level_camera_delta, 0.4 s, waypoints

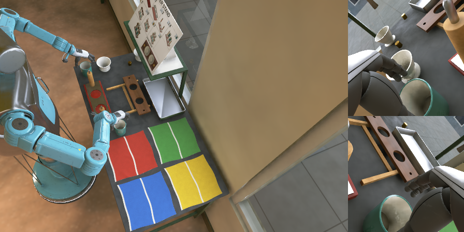R -170 1398 745, 0 100 0, 67 0 74, 91, tips 15 -6 124, 21 100 126, 4 100 125. L -429 1399 1159, 0 100 0, -92 0 -39, 90, tips 15 6 124, 21 -99 126, 4 -99 125. Base. Camera 1500, 9 86 50, 99 -10 0

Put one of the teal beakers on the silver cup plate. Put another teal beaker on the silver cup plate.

R500524500500500500501t500500500i500500500m500499500 L500525500t500499500i500500500m500500500 B500500500
